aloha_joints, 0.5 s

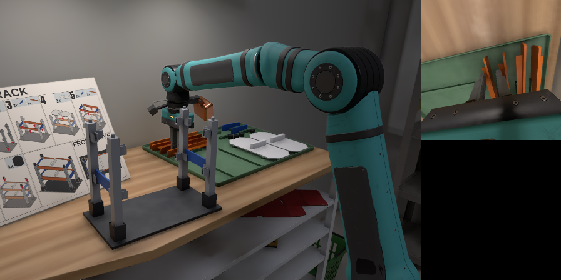R joints 28 15 88 0 77 87, 724 -346 33, 0 0 -100, 91 -41 0, 23. Camera 220 653 446, 34 -88 -33, -93 -38 4
[0.480, 0.268, 1.532, -0.003, 1.339, 1.511, 0.21]

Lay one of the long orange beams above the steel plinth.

[0.480, 0.269, 1.523, -0.003, 1.350, 1.511, 0.00]
